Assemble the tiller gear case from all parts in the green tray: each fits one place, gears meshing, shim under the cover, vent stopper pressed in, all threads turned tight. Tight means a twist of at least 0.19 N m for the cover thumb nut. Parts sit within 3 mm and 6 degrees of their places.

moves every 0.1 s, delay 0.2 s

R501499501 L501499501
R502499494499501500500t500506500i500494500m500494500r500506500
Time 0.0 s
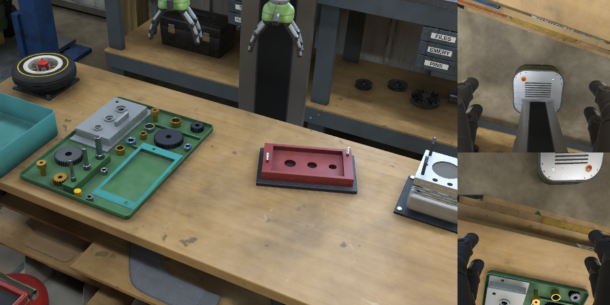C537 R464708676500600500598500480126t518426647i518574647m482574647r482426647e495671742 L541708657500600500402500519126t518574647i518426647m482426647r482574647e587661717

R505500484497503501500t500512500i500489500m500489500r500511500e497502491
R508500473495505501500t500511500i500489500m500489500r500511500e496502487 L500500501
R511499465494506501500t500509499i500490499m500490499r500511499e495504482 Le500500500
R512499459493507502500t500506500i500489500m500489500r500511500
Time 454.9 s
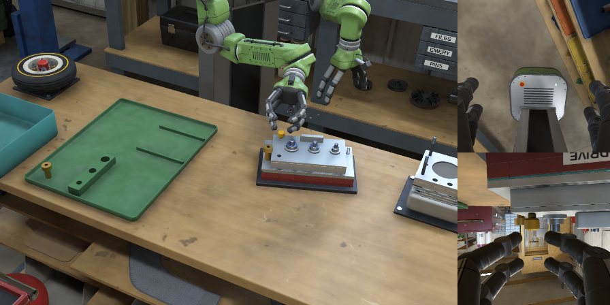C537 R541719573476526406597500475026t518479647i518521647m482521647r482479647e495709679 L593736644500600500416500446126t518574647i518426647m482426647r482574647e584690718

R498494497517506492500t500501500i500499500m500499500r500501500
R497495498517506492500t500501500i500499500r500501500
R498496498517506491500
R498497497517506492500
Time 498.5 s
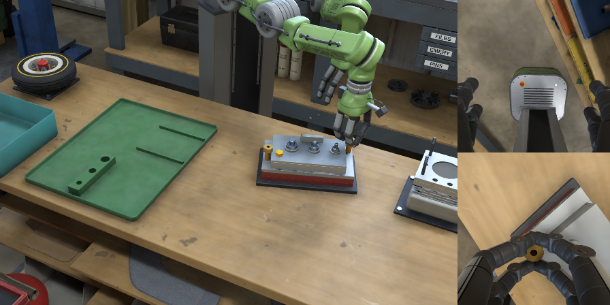C537 R584726566500600500418500442000t519498644i518505645m482505645r482495645e537670627 L593736644500600500416500446126t518574647i518426647m482426647r482574647e584691719

R501499503500563500500
R502500502501563500500
R502500502501563500500
R502499501500562500500
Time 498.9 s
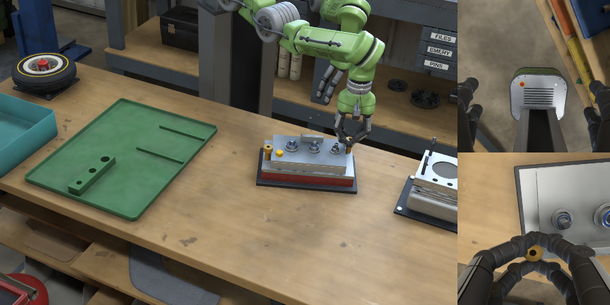C537 R584726566500600499404500527000t520499644i518505646m482505645r482495645e537673627 L593736644500600500416500446126t518574647i518426647m482426647r482574647e584691719

R502499501500563500500
R502499500500563500500
R501499500500563500500i500458466
R501499500500562500500
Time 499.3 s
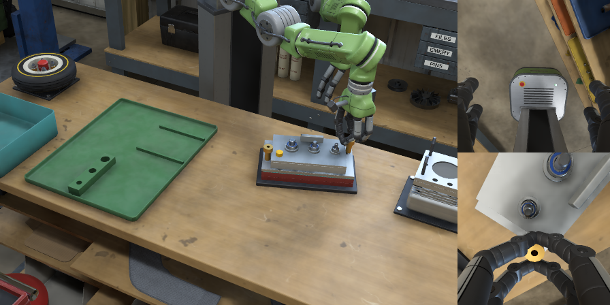C537 R585726565500600500461500592000t520499644i518507646m482505645r482495645e538675626 L592736644500600500416500446126t518574647i518426647m482426647r482574647e584691718

R501499499500563499500
R501499499500563499500
R501499499500562500500
R500499498500562500500
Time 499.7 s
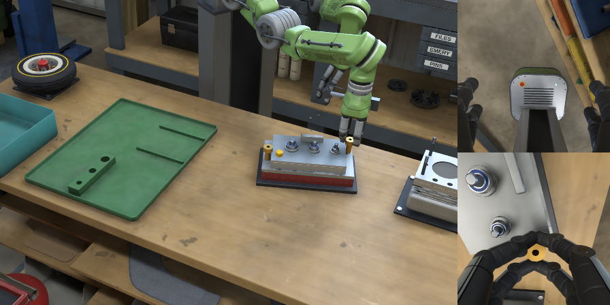C537 R585726565500600500536500593000t520499644i518507647m482505645r482495645e538677625 L592736644500600500416500446126t518574647i518426647m482426647r482574647e584691718

R500499498500563500500
R499499498499563500500
R498499498499563500500
R497499498499563500500
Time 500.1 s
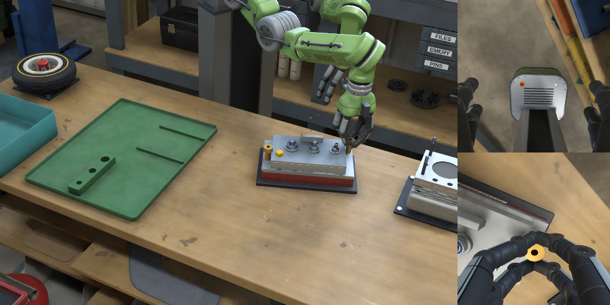C537 R585726565500600501598500520000t520499644i518507647m482505645r482495645e539679625 L593736644500600500416500446126t518574647i518426647m482426647r482574647e584691718

R496499499500563500500
R496499500500563500500
R496499500500563500500
R497499500499558500500t498525482i500458466m500461470r500539470
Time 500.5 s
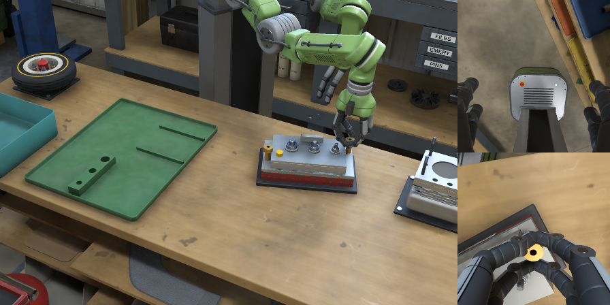C537 R584726565500600500577500436000t520499644i518507647m482505645r482495645e538681625 L593736644500600500416500446126t518574647i518426647m482426647r482574647e584691718

R498498500499538500500t499517489i500467477m500471480r500529480
R499498500500516500500t499500498i500489493m500492495r500508495
R499499500t499487502i500507499m500509501r500491501
Rt499487502i500509500m500511501r500489501
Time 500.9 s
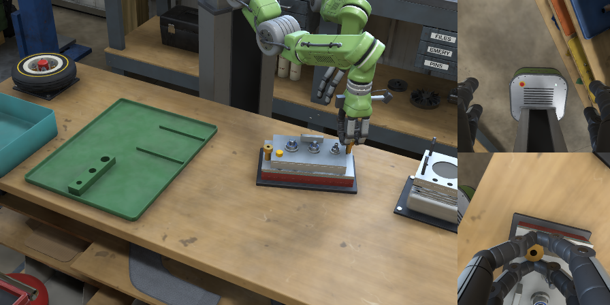C537 R584726566500600500516500401000t520499644i518507647m482505645r482495645e538682625 L593736644500600500416500446126t518574647i518426647m482426647r482574647e584691718

Ri500509501m500510502r500490502
Rt499495501
R500498501499496500500r500498501
R500498501499475500500
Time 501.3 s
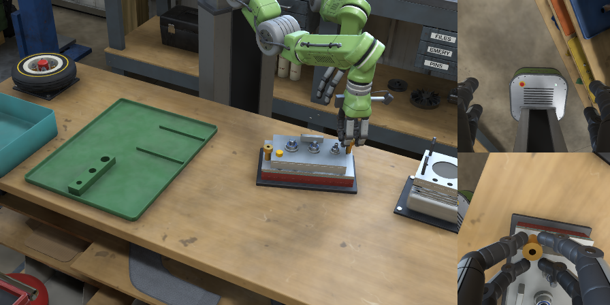C537 R584726565500600500509500400010t519486646i518512646m482512645r482488646e538682625 L593736644500600500416500446126t518574647i518426647m482426647r482574647e584691718

R501497502500453500500
R500498501500441500500
R500498501500438500500t501501500
R499499501500438500500
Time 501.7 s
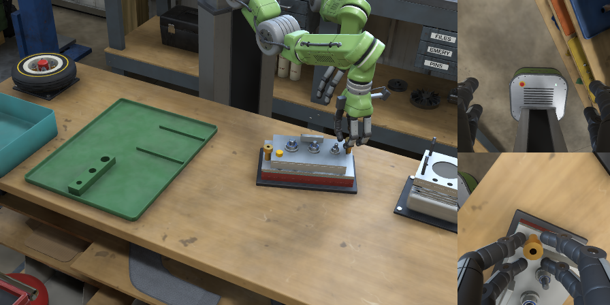C537 R584726565500600500542500409016t518483646i518516646m482516647r482484647e538681625 L593736644500600500416500446126t518574647i518426647m482426647r482574647e584691718

R500499501500439500500
R499499501500439500500
R499499501500438500500
R499499501499438500500
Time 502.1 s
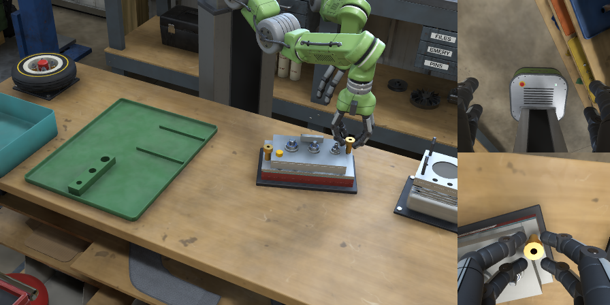C537 R584726565500600500597500475015t519484646i518516646m482516647r482484647e538680625 L593736644500600500416500446126t518574647i518426647m482426647r482574647e584691718

R500499501499438500500
R500500502500438500500
R499499501500438501500
R499499501499438500500
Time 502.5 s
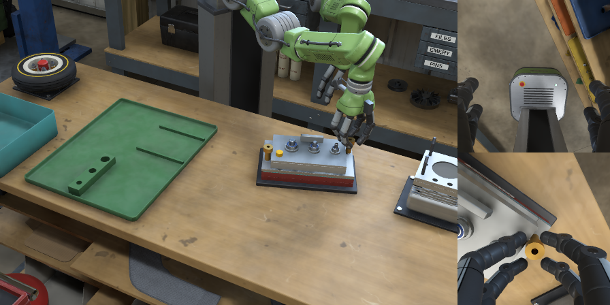C537 R584726565500600500580500559015t519484646i518516646m482516647r482484647e538679626 L593736644500600500416500446126t518574647i518426647m482426647r482574647e584691718

R500499501500438500500
R500499501500438500500
R499498501500438500500
R499499501499439500500
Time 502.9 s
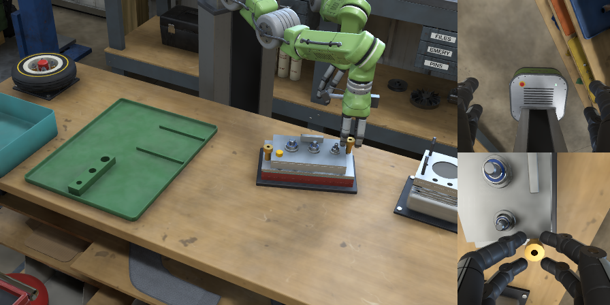C537 R584726565500600500504500600015t519484646i518516646m482516647r482484647e538677626 L593736644500600500416500446126t518574647i518426647m482426647r482574647e584691718

R499499501499439500500
R499499501500438500500
R499500501500438500500
R500499501500438500500
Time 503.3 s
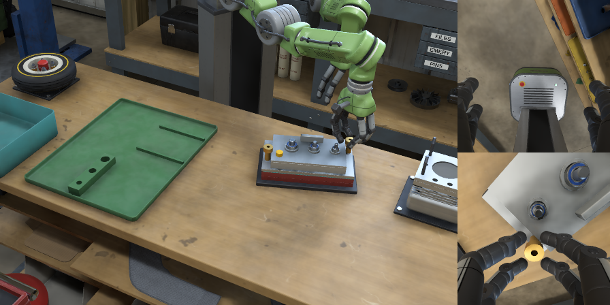C537 R584726565500600500425500567015t519484646i518516646m482516647r482484647e538674626 L593736644500600500416500446126t518574647i518426647m482426647r482574647e584691718

R500499501500439500500
R500499501500438500500
R499500502500438500500
R499499501499438500500
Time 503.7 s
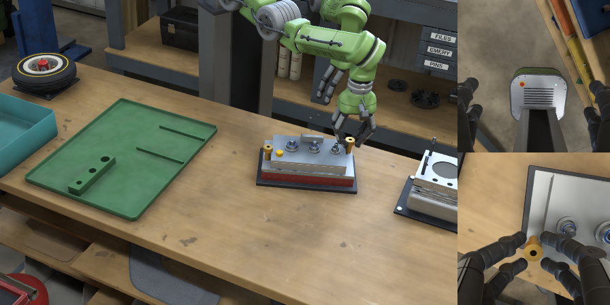C537 R584726565500600500400500495015t519484646i518516646m482516647r482484647e538671626 L593736644500600500416500446126t518574647i518426647m482426647r482574647e584691718

R499499501500443499500t500502500i500498500m500497500r500503500
R499500501500463500500t500504500i500495500m500495500r500505500
R499502501500485500500t500504500m500495500r500505500
Rt500504500i500495500m500495500r500506500
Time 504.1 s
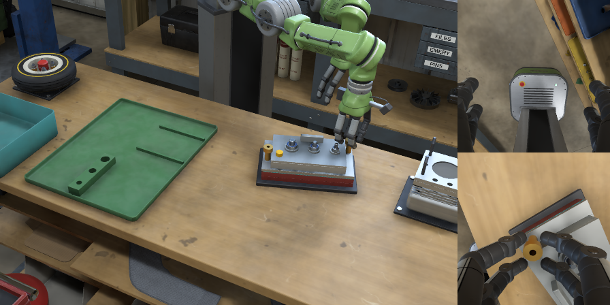C537 R584726565500600500449500414015t519485646i518515646m482516647r482484647e537668627 L593736644500600500416500446126t518574647i518426647m482426647r482574647e584691718

R498500501t500504500i500495500m500495500r500506500
R497499502t500504500i500495500m500495500r500506500
R496499503500504500500t500504500i500495500m500495500r500505500
R497500503500525500500t499505500i500500499m500496500
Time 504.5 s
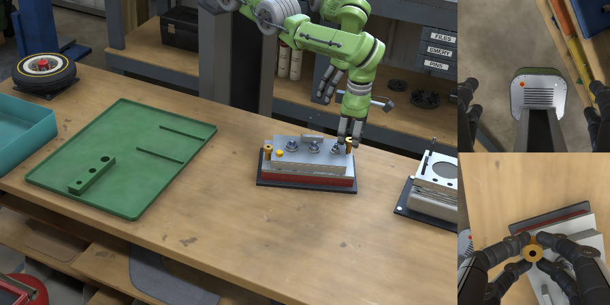C537 R584726565500600500461500408004t519490646i518510647m482510647r482491647e537667627 L593736644500600500416500446126t518574647i518426647m482426647r482574647e584691718

R499500503500548500500t499506497i500489495m500490495r500510495
R499500503500560500500t499518490i500473484m500474484r500527483
R499499503500562500500t500528481i500460471m500461470r500540469
R500499503500562500500t500529480i500460468m500458466r500543465
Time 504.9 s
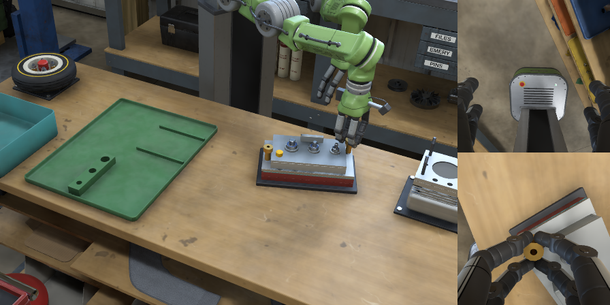C537 R584726566500600500433500426000t519493647i518508646m482507647r482494647e537669627 L593736644500600500416500446126t518574647i518426647m482426647r482574647e584691719

R500499504500563500500i500462470
R501498503500563500500m500462469r500539468
R502498503500563500500
R503498502500563500500r500541466
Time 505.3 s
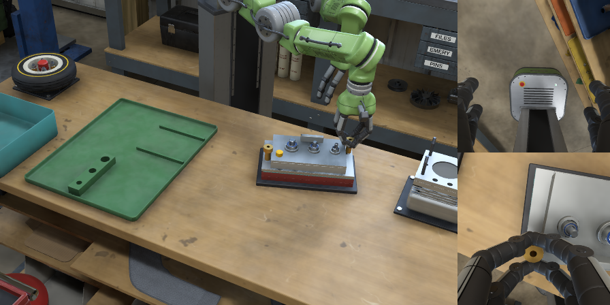C537 R584727566500600500400500494000t519496645i518502644m482503645r482497645e537673627 L593736643500600500416500446126t518574647i518426647m482426647r482574647e584691719

R503499501500563499500
R502498500500563499500
R502498500500563500500i500463470
R502498499500563500500
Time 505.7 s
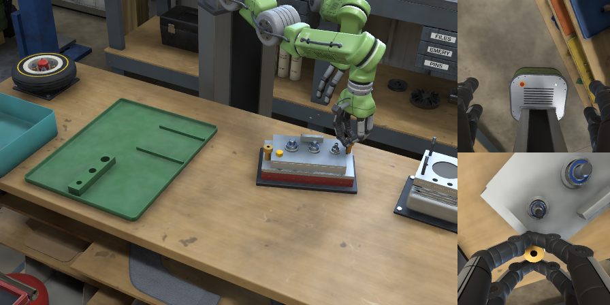C537 R585727566500600500441500581000t520495645i518502644m482504645r482496646e538675626 L592736644500600500416500446126t518574647i518426647m482426647r482574647e584691718

R502498499500562500500
R501498499500562500500
R501498499500563500500
R501498499500563499500
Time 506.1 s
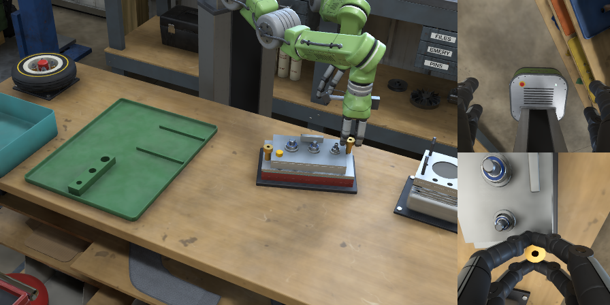C537 R585727565500600500526500597000t520494646i518502644m482504645r482496646e538677625 L592736644500600500416500446126t518574647i518426647m482426647r482574647e584691718

R501498498499563499500
R500498498499563500500
R499497498500562500500
R499497497500562500500
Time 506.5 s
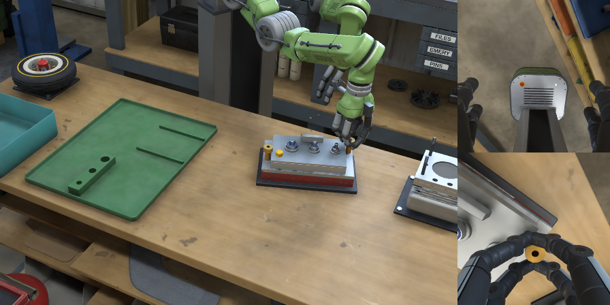C537 R584727565500600500592500540000t520494646i518502644m482504645r482496646e538679625 L592736644500600500416500446126t518574647i518426647m482426647r482574647e584691718

R498498498500563500500
R497497498499563500500i500465471
R496497499499563500500
R496497500499563500500
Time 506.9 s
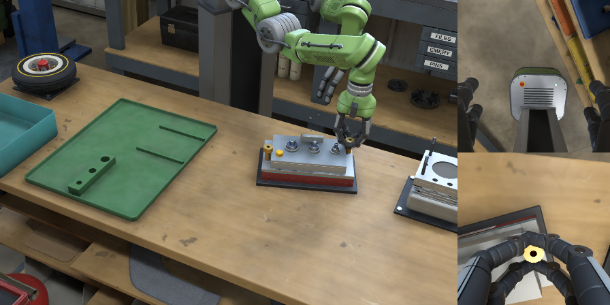C537 R585727565500600501589500455000t520495645i518501643m482504645r482496646e539680625 L593736644500600500416500446126t518574647i518426647m482426647r482574647e584691718

R496497500499559500500i500465472
R498497500500538500500t499521486i500474482m500470479r500532477
R499497500500516500500t499505496i500496497m500492494r500509493
R499497500t499493500i500513503m500509501r500491500
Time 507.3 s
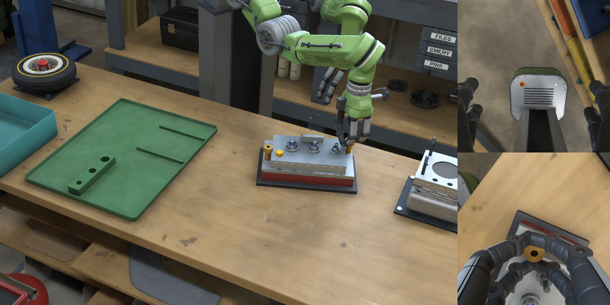C537 R584727566500600500532500405000t520494646i518501643m482504645r482496646e538682625 L593736644500600500416500446126t518574647i518426647m482426647r482574647e584691718

Rt499493500i500515503m500511501r500489500
Rm500510502
Ri500510502r500494501
R499499500500496499500i500504501
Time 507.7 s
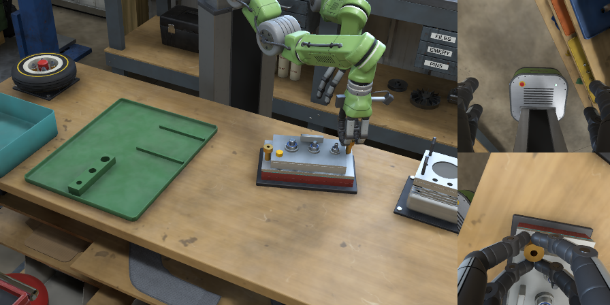C537 R584726566500600500509500400005t519488646i518508645m482510645r482490646e539682625 L593736644500600500416500446126t518574647i518426647m482426647r482574647e584691718

R500499501500475500500i500501500
R501498501499453500500
R500498501499441500500i500499500
R500498501500439500500
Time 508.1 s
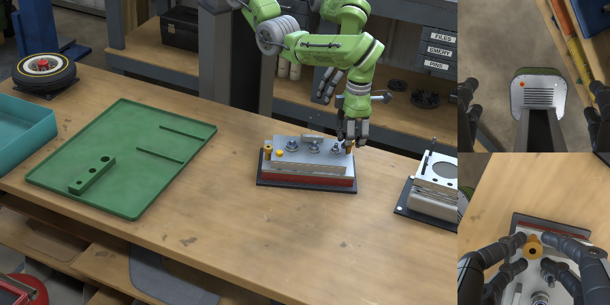C537 R584726565500600500515500401016t518485646i518517647m482516646r482484646e538681625 L593736644500600500416500446126t518574647i518426647m482426647r482574647e584691718

R499498501500438500500
R500499501500438500500
R499499501500438500500
R499499501500438500500
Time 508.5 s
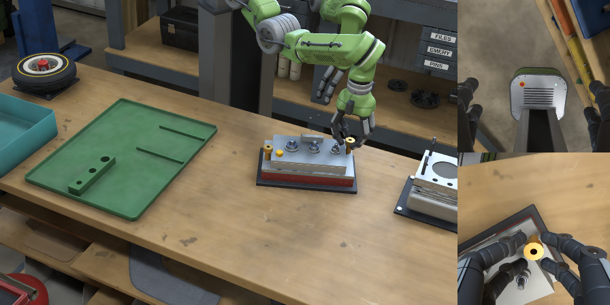C537 R584726565500600500589500454016t518485646i518516647m482516646r482484647e538680625 L593736644500600500416500446126t518574647i518426647m482426647r482574647e584691718

R499499501500438500500
R500499501499438500500
R500499502499439500500
R499499501500439501500
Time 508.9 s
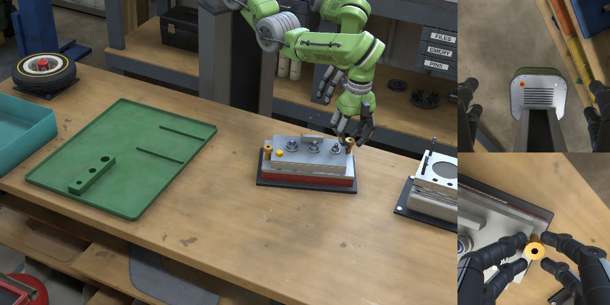C537 R584726565500600500591500541015t518485646i518516647m482516646r482484647e538679625 L593736644500600500416500446126t518574647i518426647m482426647r482574647e584691718

R499499501500438501500
R500499501500438500500
R500499501500438500500
R499499501500439500500
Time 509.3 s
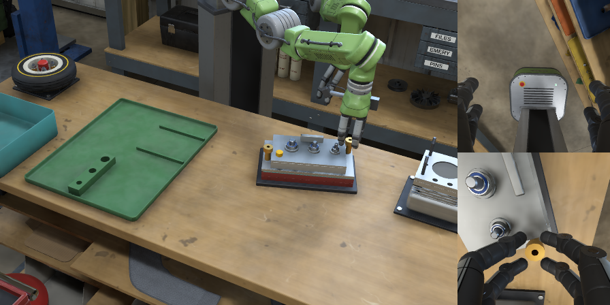C537 R584726565500600500537500593015t518485646i518516647m482516646r482484647e538677626 L593736644500600500416500446126t518574647i518426647m482426647r482574647e584691718

R499499501500438500500
R499499501500438499500
R500499501499438499500
R499500501499439500500
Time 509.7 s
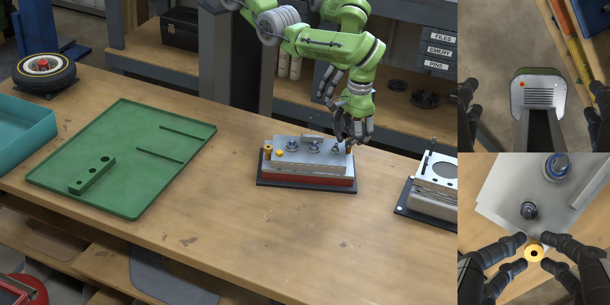C537 R584726565500600500442499581015t518485646i518516647m482516646r482484647e538675626 L593736644500600500416500446126t518574647i518426647m482426647r482574647e584691718

R499499501500438500500e500488501 Le500501499
R499498501500438500500
R500499501500438500500
R499501502500439500500
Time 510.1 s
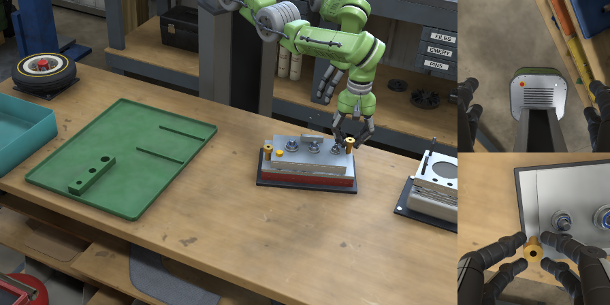C537 R584726565500600500400500506015t518485646i518516647m482516646r482484647e538671626 L593736644500600500416500446126t518574647i518426647m482426647r482574647e584691718

R500499501500438500500
R499499501499442500500t500502500i500497500m500498500r500503500
R500499501499463499500t500504500i500495500m500495500r500505500
R499501501500486500500t500504500i500495500r500505500
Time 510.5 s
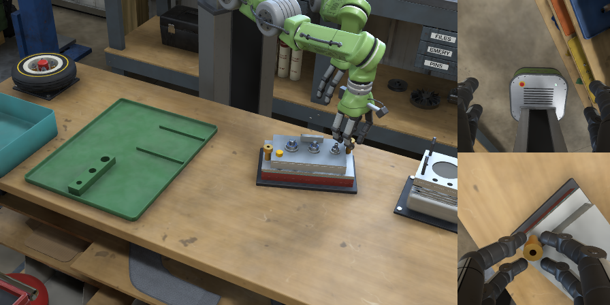C537 R584726565500600500433500426015t518485646i518516647m482516646r482484647e537668627 L593736644500600500416500446126t518574647i518426647m482426647r482574647e584691718

R498502501t500504500i500495500m500495500r500505500
R498501501500500500500t500504500i500495500m500495500r500505500
R497499502t500504500i500495500m500495500r500505500
R497499502500504500500t500504500i500495500m500495500r500505500
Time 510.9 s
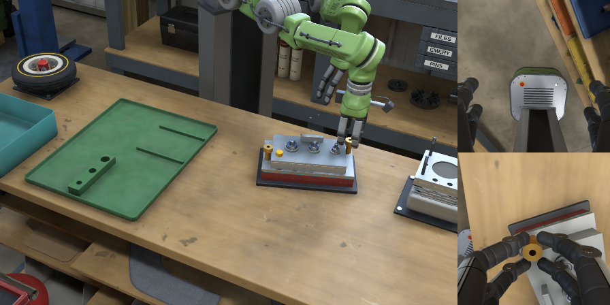C537 R584727565500600500461500408006t519489646i518511647m482511647r482489647e537667627 L593736644500600500416500446126t518574647i518426647m482426647r482574647e584691718

R498500503500525500500t500505500i500499500m500496500r500504500
R499500503500548500500t500506497i500490495m500491496r500509496
R499500503500560500500t500518490i500473484m500475485r500526484
R499500503500562500500t499528481i500460470m500462470r500539470
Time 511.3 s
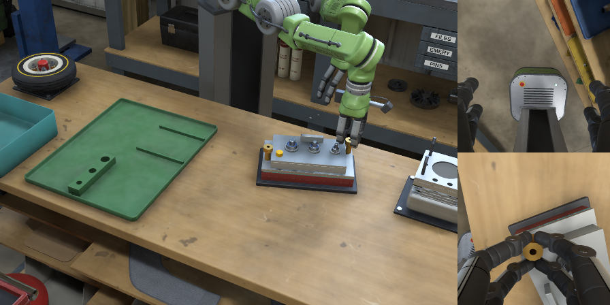C537 R584727566500600500449500414000t519491647i518508647m482507647r482493647e537668627 L593736644500600500416500446126t518574647i518426647m482426647r482574647e584691718

R500499503500563500500t499530479i500458466m500458466r500542465
R501499504500563500500i500461468m500459467r500541466
R501499503500563499500t499528481i500461469r500541467
R502499503500563499500
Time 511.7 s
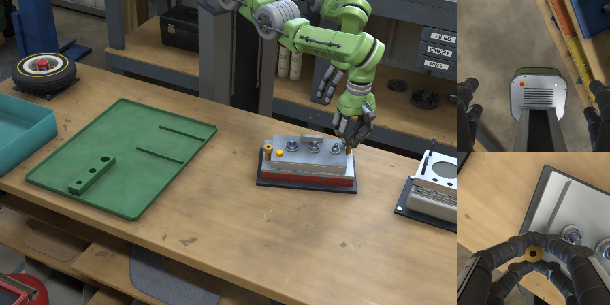C537 R584727566500600500401500483000t519496645i518503645m482505645r482496646e537671627 L593736643500600500416500446126t518574647i518426647m482426647r482574647e584691718

R502499502501563500500
R502499501501562500500i500461468
R503498501500563500500
R502498500500563500500m500459468
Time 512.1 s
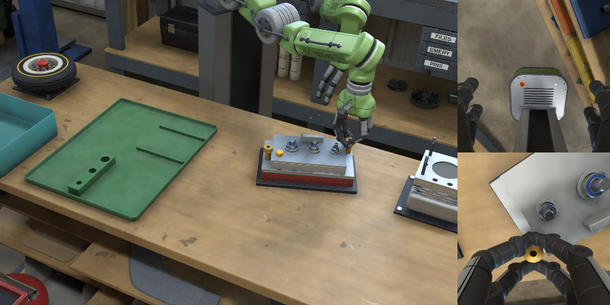C537 R585727566500600500425500566000t519496645i518502645m482505645r482496646e538674627 L592736644500600500416500446126t518574647i518426647m482426647r482574647e584691718

R502498500500562499500
R502499499500562499500
R501498499500563500500
R501498499500563500500
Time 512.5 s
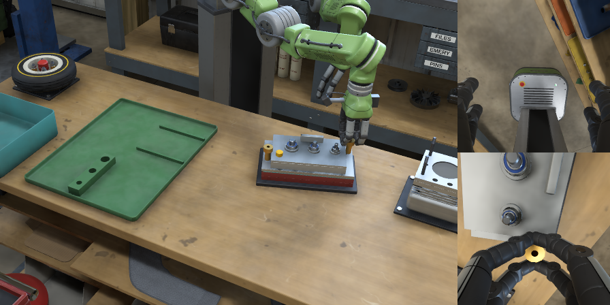C537 R585727565500600500504500600000t519496645i518503645m482505645r482496646e538676626 L592736644500600500416500446126t518574647i518426647m482426647r482574647e584691718

R502498499500563500500
R501498499500563500500
R500498498499563500500
R500498497499563499500
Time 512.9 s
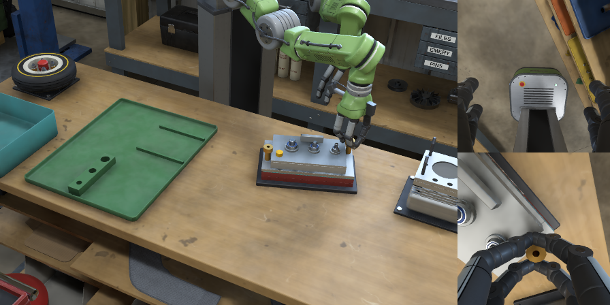C537 R584727565500600500580500560000t518496645i518503645m482505645r482496646e538678625 L592736644500600500416500446126t518574647i518426647m482426647r482574647e584691718

R499498497499562499500t500529480
R498498497500563500500
R497498498500563500500i500463470
R497498498499563500500
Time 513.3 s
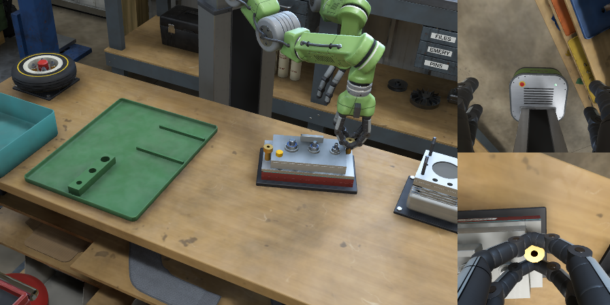C537 R584727565500600500599500486000t518495645i518501644m482505645r482496646e538679625 L593736644500600500416500446126t518574647i518426647m482426647r482574647e584691718

R496498499499563500500i500462469
R496498500499559500500t500529480i500463470m500460469r500541468
R498498500500538500500t500521486i500472480m500469479r500531478
R499497499500516500500t500504496i500494495m500492494r500508494
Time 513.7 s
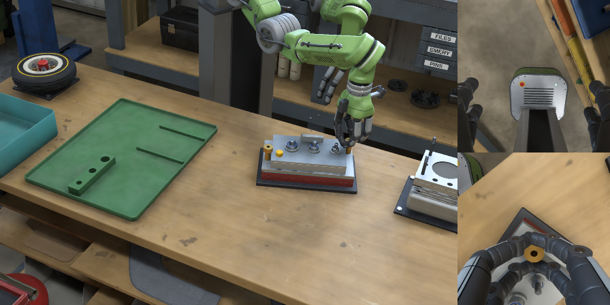C537 R584727566500600500542500409000t518494646i518502644m482505645r482496646e538681625 L593736644500600500416500446126t518574647i518426647m482426647r482574647e584691718

Rt500491501i500513503m500509501r500491501
Rt500491501i500516503m500511501r500489501
hold
Ri500512502
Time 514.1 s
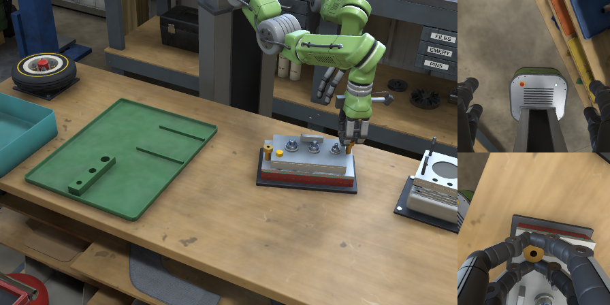C537 R584727566500600501509501400000t519492645i518502643m482506645r482494645e538681625 L593736644500600500416500446126t518574647i518426647m482426647r482574647e584691718

R500499501500496500500i500504500
R501499501500475500500i500501500
R501498501500453500500i500498500
R500498502499441500500
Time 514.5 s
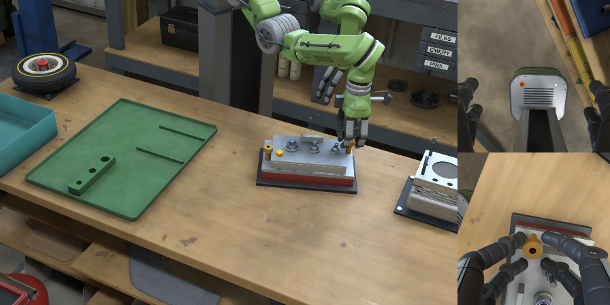C537 R584727565500600500511500401018t519484646i518518647m482516646r482484647e538681625 L592736644500600500416500446126t518574647i518426647m482426647r482574647e584691718

R499498502500438500500i500499500
R499499501500438500500
R500498500500438500500
R500499501500438500500
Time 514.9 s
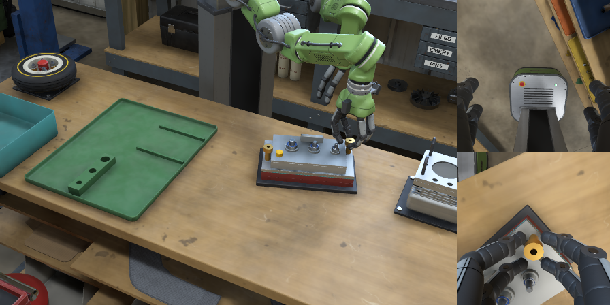C537 R584726566500600500577500436016t519484646i518516647m482516646r482484647e538680626 L593736644500600500416500446126t518574647i518426647m482426647r482574647e584691718

R500499501500439500500
R499499501500439500500
R499499501500438500500
R499500502500438500500
